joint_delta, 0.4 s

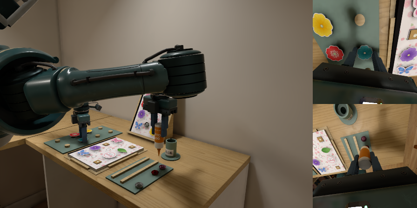R joints 107 58 -106 109 -82 85 -130, 434 -267 149, 1 0 -100, -1 -100 0, 30. L joints 87 42 -105 109 -98 74 -133, 418 163 19, 0 0 -100, -36 -93 0, 44. Torso joints 360. Base. Camera -149 -717 419, 76 61 -23, 63 -78 2

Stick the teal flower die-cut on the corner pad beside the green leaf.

R500500500500500500500495 L515481515494521520503497 B500500500
